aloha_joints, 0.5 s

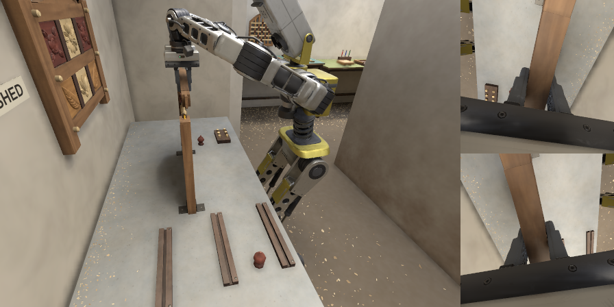R joints 121 13 -98 65 118 -102 -39, 490 -64 448, -1 0 -100, -100 -1 1, 26. L joints 117 16 -92 66 112 -106 -37, 489 77 448, -1 1 -100, 100 0 -1, 26. Torso joints 386. Base. Camera 508 930 695, -19 -83 -53, -98 21 3
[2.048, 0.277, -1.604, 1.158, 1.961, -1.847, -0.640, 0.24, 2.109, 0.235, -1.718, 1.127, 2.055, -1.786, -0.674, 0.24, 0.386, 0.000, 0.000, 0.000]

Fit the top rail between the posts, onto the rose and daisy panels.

[2.016, 0.279, -1.610, 1.151, 1.935, -1.817, -0.657, 0.14, 2.077, 0.234, -1.723, 1.124, 2.028, -1.756, -0.681, 0.00, 0.386, 0.000, 0.000, 0.000]
